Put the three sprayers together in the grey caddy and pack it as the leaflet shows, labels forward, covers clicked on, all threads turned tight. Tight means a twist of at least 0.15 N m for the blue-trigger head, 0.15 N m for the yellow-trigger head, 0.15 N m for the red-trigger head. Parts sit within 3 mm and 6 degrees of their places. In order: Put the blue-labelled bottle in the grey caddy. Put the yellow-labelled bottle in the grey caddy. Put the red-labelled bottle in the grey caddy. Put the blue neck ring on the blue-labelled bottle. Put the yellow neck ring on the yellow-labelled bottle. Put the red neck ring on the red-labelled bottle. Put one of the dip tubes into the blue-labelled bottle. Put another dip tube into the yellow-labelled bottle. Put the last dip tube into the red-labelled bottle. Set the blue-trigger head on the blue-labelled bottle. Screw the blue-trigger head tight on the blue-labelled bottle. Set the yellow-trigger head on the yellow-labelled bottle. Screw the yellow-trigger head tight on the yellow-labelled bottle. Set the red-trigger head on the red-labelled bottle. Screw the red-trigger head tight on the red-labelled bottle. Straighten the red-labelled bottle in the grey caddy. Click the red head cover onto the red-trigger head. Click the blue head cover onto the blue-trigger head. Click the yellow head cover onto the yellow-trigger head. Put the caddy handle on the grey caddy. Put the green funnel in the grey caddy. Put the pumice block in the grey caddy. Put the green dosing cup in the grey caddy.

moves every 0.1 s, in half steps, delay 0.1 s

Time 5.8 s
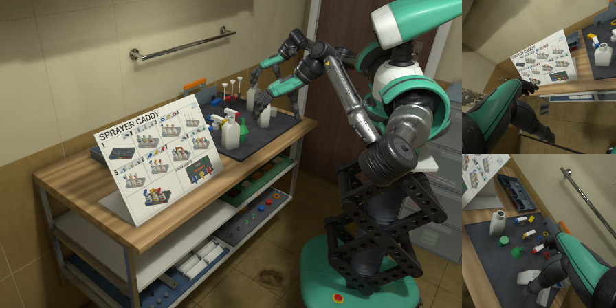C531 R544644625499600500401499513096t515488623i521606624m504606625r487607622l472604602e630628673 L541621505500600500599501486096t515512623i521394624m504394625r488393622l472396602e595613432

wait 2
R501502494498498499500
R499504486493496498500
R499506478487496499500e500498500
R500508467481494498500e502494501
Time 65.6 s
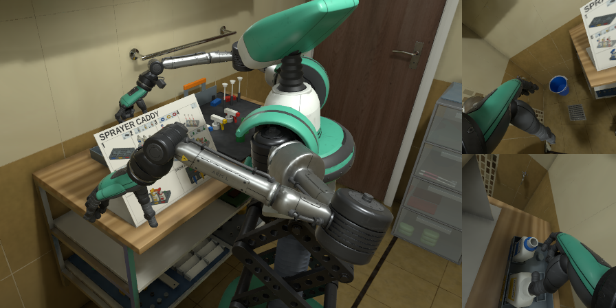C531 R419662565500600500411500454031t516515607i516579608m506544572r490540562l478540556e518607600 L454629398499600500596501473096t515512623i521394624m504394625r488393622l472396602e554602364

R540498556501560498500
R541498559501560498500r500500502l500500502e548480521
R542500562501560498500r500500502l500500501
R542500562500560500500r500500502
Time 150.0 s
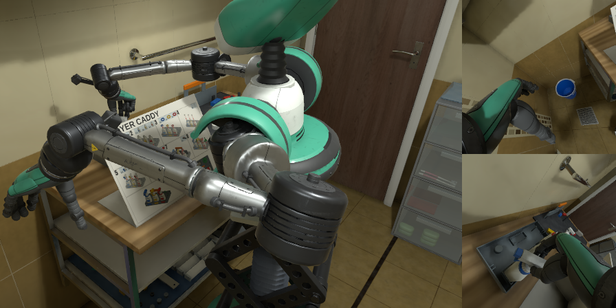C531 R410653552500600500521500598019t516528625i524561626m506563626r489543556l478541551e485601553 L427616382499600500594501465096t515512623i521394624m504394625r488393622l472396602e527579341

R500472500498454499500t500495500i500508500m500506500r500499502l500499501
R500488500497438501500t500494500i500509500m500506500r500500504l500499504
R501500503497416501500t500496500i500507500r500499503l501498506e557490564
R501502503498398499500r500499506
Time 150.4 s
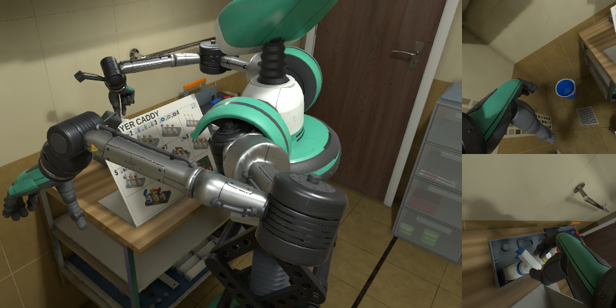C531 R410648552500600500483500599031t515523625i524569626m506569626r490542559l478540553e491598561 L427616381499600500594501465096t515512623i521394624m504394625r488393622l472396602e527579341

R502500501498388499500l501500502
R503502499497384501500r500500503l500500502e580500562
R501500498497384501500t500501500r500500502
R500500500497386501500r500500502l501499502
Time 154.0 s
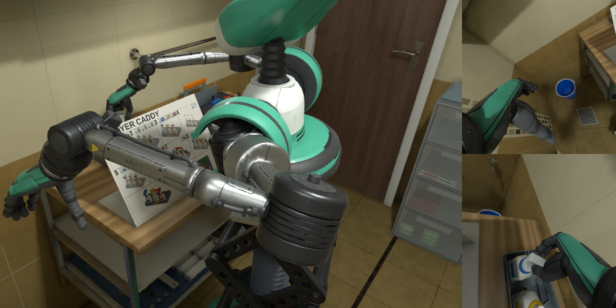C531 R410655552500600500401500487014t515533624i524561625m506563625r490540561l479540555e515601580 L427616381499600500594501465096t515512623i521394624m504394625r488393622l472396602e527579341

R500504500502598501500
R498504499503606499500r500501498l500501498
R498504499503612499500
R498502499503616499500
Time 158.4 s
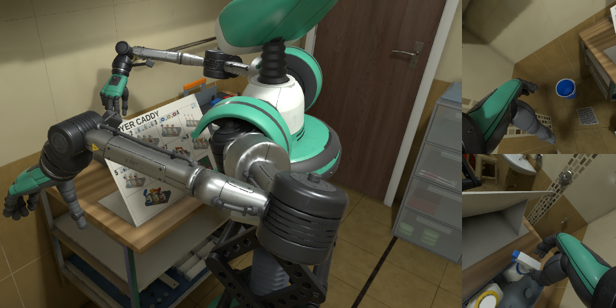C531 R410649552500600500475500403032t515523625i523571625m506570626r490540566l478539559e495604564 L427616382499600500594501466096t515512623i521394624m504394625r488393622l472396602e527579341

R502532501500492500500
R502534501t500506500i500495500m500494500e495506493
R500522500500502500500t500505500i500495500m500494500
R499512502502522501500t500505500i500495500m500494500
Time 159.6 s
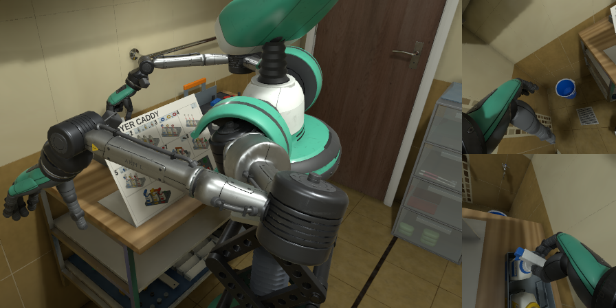C531 R410656552500600500403500476014t515532624i524561625m506562626r490540563l479540557e515604579 L427616381499600500594501466096t515512623i521394624m504394625r488393622l472396602e527579341

R500502500503596499500l500500498
R500502500503604499500r500500497l500500498
R499502502502610501500
R499502502504614500500r500501497l500501498e430502457
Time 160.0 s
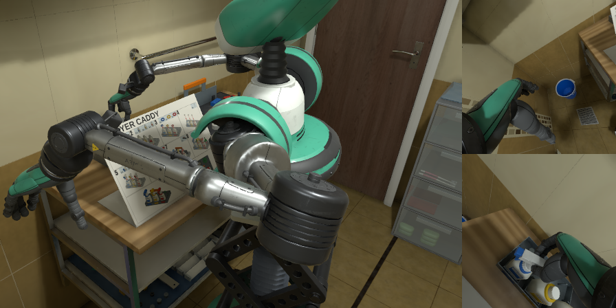C531 R410656552500600499410501544014t515532624i524561625m507562626r491540560l479540554e512602578 L427616382499600500594501465096t515512623i521394624m504394625r488393622l472396602e527579341

R500500500504616500500
R500500500503616499500
R500500500503614499500r499501499l500501498e419506422
R500500500504612497500
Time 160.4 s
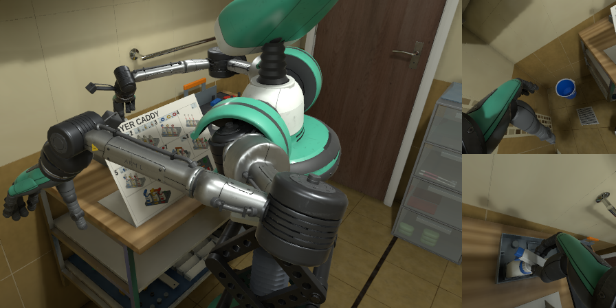C531 R410656552499600499471501596014t515532624i524561625m507562626r491541557l479541552e498604568 L427616381499600500594501466096t515512623i521394624m504394625r488393622l472396602e527579341

R501500498504596497500
R502500496501574498500r500501499
R501500498501542498500
R502500501501516498500
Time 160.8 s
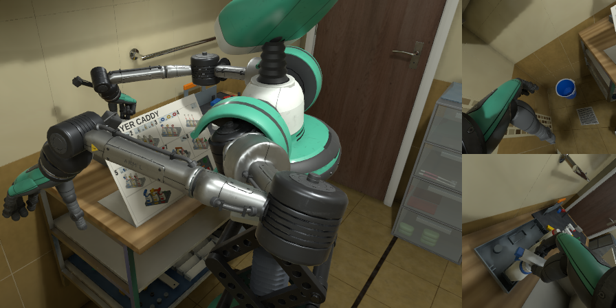C531 R410656552500600499533501595014t515532624i524561625m507562626r490542556l478542551e485605552 L427616381499600500594501466096t515512623i521394624m504394625r488393622l472396602e527579341

hold
hold
R500496500502492501500t502525491i498489496m499486494r500501500
R500494500500484500500t501511497i499495499m499494498
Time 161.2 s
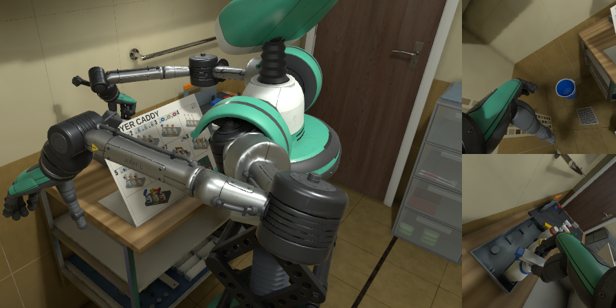C531 R410656552500600500535500594014t515532624i524561625m507562626r490542556l478542551e484606550 L427616382499600500594501466096t515512623i521394624m504394625r488393622l472396602e527579341

R500488500500480500500t500499500i500501500m500501500r500499500
R500482500500480500500t500499500i500501500r500499500
R500470500500476500500t500499500i500502500m500502500
R499462502500468500500t500499500i500502500m500502500e518474530
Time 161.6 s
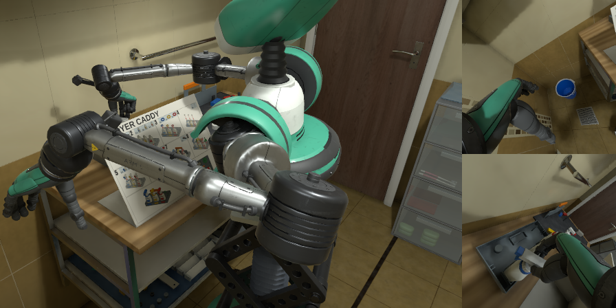C531 R410653552500600500521500598019t516530625i524563626m507563626r490542556l478542551e486605553 L427616382499600500594501466096t515512623i521394624m504394625r488393622l472396602e527579341

R500472500500454500500t500496500i500504500m500505500e529476540
R502490501498438499500t499492499i500508499m500507499r500498503l500499501e539486550
R502500501498416499500t500494500i500506500m500505499r500499506l500498505e555494563
R501502503497398501500t500497500i500503500r500499505l500499504
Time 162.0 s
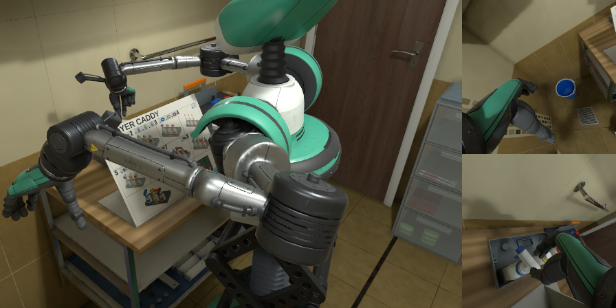C531 R410649552500600500483500599030t515525624i524569625m507569626r490541558l478541551e491601561 L427616381499600500594501466096t515512623i521394624m504394625r488393622l472396602e527579341

R500500500497388501500r500500503l501499506
R500500500497384501500r500500502e580498558
R501500498497384501500r500500502l501499504
R502498501497386501500r500500502l500500502
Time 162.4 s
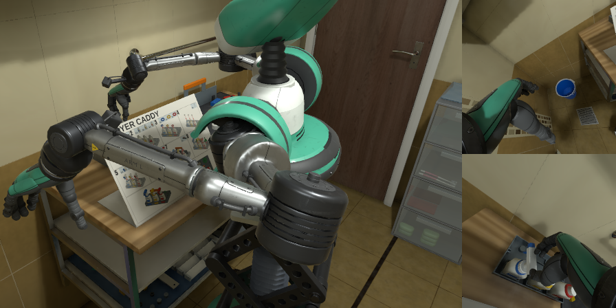C531 R410649552501600501417500556033t515523625i524570625m507571625r490540563l479539558e506600575 L427616382499600500594501466096t515512623i521394624m504394625r488393622l472396602e527579341

R502502501497392501500r500500502
R499500502496400500500r500500502
R497500501496404500500
R497500501496404500500
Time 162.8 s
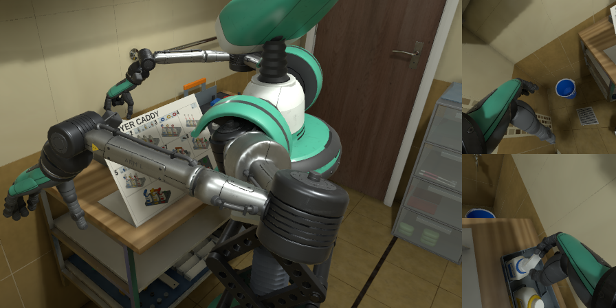C531 R411649552501600501401501483033t515523625i524570625m507571625r490540565l479539559e516602579 L427616382499600500594501465096t515512623i521394624m504394625r488393622l472396602e527578341

R498498499496402500500e465514480
R500498500496396500500
R500498500497396501500
R499498497497408501500
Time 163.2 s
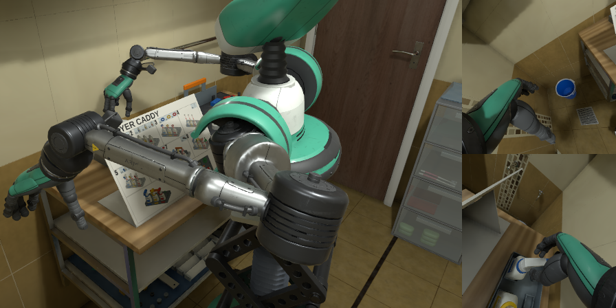C531 R410649552500600501437501422033t515523625i524570625m507571625r490540566l479539559e508605575 L427616382499600500594501466096t515512623i521394624m504394625r488393622l472396602e527579341

R499500497497430501500
R501500498498462499500
R503500499501486498500
hold
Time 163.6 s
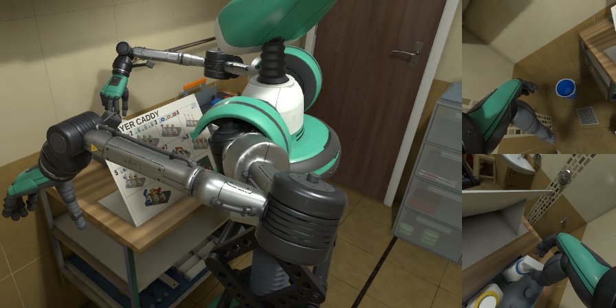C531 R410649552500600500474500403033t515523625i524570625m507571625r490540566l479539559e495605565 L427616381499600500594501466096t515512623i521394624m504394625r488393622l472396602e527579341

hold
hold
R500502500t500502500m499499500
R500516500500498500500t500506500i500495500m499495500
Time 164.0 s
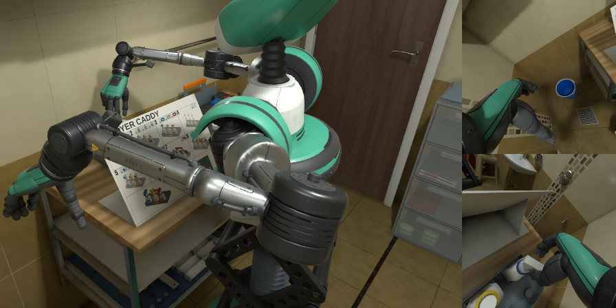C531 R410649552500600500475500403033t515523625i524570625m507571625r490540566l479539559e495605565 L427616382499600500594501466096t515512623i521394624m504394625r488393622l472396602e527579341

R500530500
R500532500500498500500t500506500i500495500m500495500
R500524500500504500500t500505500i500495500m500495500
R500514500500530500500t500505500i500495500m500495500e533506531
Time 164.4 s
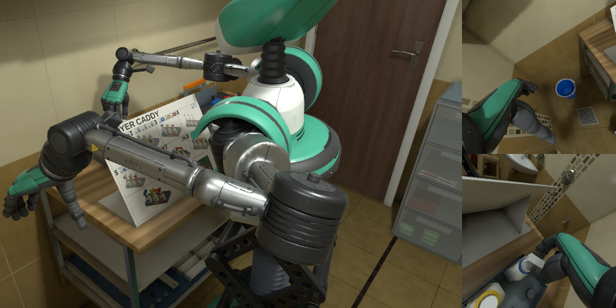C531 R410654552500600500476500403021t515530625i524565625m506565625r490540566l479539559e494607564 L427616382499600500594501466096t515512623i521394624m504394625r488393622l472396602e527579341

R502506501500562500500t500501500i500495500m500495500e562504558
R504504502502588501500t500503499i500499500m500499499
R504506502502602501500t501514496i499496498m500494497r500500499l500500499
R502506501500602500500t503525491i498491496m500490495r500500497l500500497
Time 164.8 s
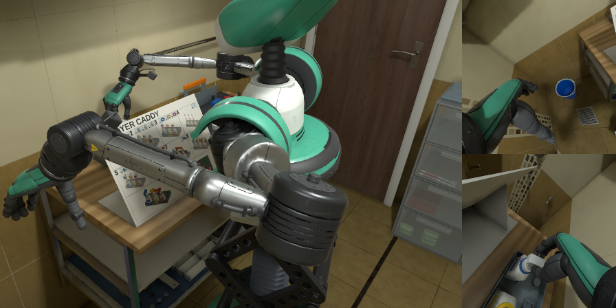C531 R410656552500600501434501425018t515530625i524562626m506563626r490540566l479539559e505608573 L427616381499600500594501466096t515512623i521394624m504394625r488393622l472396602e527579341

R500504500500596500500t504530488i498487495m499486494l501500497e546476529
R498504499502590501500r500500497
R500504500502588501500t504527489m499485494r500500497l501501498
R502504501502590501500l500500498
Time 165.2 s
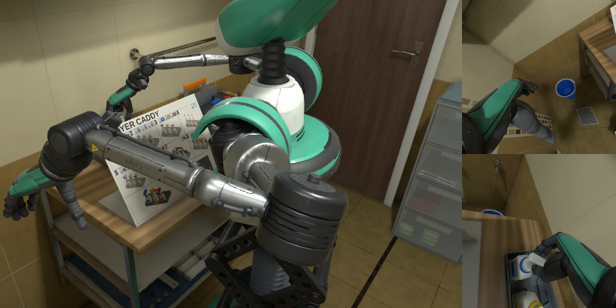C531 R410656552500600500401501483015t515533624i524561625m506563625r490540562l479540556e515604579 L427616381499600500594501465096t515512623i521394624m504394625r488393622l472396602e527579341

R500504500502598501500r500500497l500500498
R500504500502608501500m499486494r500500497l500500498
R499502502503614499500
R497502501503616499500r500501498l500501498
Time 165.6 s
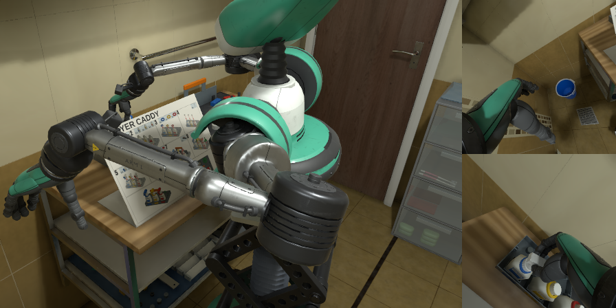C531 R410656552499600499415500553014t515533624i524561625m506563625r491540559l479540554e511603577 L427616382499600500594501466096t515512623i521394624m504394625r488393622l472396602e527579341

R498502499503616499500
R500502500504616497500e416506424
R500502500504606497500r499501499l500501499
R501500498504590497500
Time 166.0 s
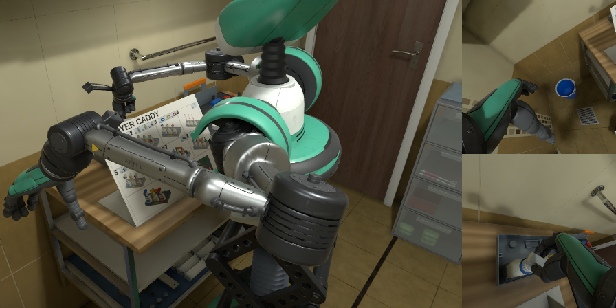C531 R410656552499600499481501598014t515533624i524561625m506563625r491541557l479541552e496605566 L427616381499600500594501466096t515512623i521394624m504394625r488393622l472396602e527579341

R503500499502560496500
R503502499501526498500r500501499
hold
R502500501
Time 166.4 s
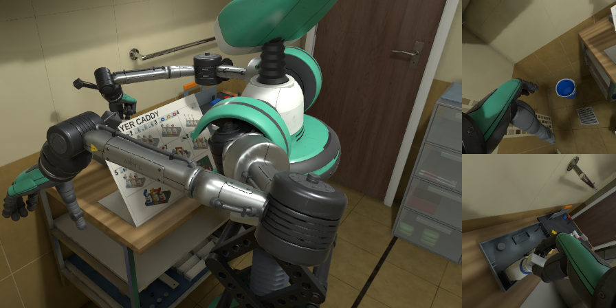C531 R410656552500600500516500599014t514533624i524561625m506563625r490542556l478542551e487606555 L427616381499600500594501466096t515512623i521394624m504394625r488393622l472396602e527579341

hold
Rt505525490i498489496m500486494r500501500
R500498500500494500500t502512497i499495499m500494498
R500496500500488500500t500499500i500501500m499500500r500499500
